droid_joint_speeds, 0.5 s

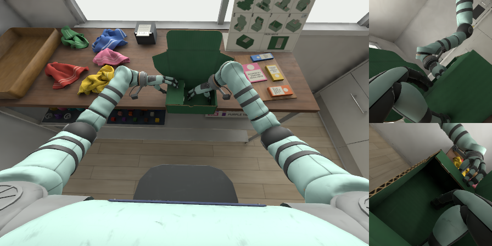R joints 46 21 -24 83 93 -97 -22, 517 -57 773, 1 3 -100, 6 100 3, 81, tips 13 -10 102, 18 89 104, 3 90 105. L joints 44 31 -24 70 140 -80 -60, 537 81 821, 2 -66 -75, -3 75 -66, 57, tips 13 -6 105, 18 -75 106, 4 -76 105. Torso joints 197. Base. Head 2 55. Camera 152 3 1294, 41 2 -91, 3 -100 0

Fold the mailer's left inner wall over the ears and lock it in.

[0.00, 0.00, 0.00, 0.00, 0.00, 0.00, 0.00, 0.11, 0.000, 0.000, 0.000, 0.000, 0.000, 0.000, 0.000, -0.002, 0.000, 0.31, 0.25, -0.59, 0.40, -0.94, 0.34, 0.79, 0.47, 0.000, -0.006, -0.001, -0.002, 0.007, -0.001, 0.000, 0.006, 0.000, 0.000, 0.000, 0.000, 0.000, 0.00, 0.00]
